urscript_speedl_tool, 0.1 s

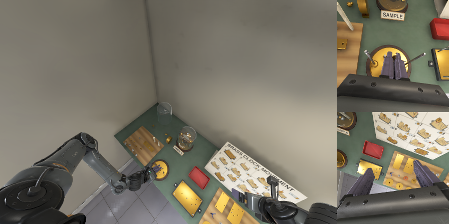R 341 619 -4, 6 97 25, 97 0 -22, 94. L -67 883 153, 57 68 46, 63 0 -77, 7. Base. Camera 966, 0 81 59, 100 0 0

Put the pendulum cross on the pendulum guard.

speedl(in_tool([0.000, 0.000, 0.000, 0.00, 0.00, 0.00]), a=5) # right
rq_move(0) # right
speedl(in_tool([-0.007, 0.002, 0.002, 0.00, 0.00, 0.00]), a=5) # left
rq_move(255) # left
set_base([0.000, 0.000, 0.00])
